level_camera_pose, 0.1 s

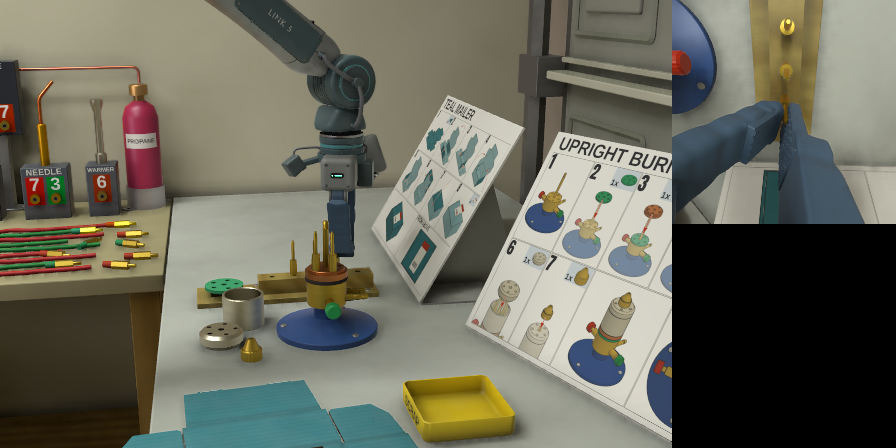R 6 361 1176, 0 100 0, 12 0 99, 3. Base. Camera 427, 0 26 96, 100 1 0
R501590544500600500512500599003 B500500500

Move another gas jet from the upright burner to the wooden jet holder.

R501590544500600500512500599018
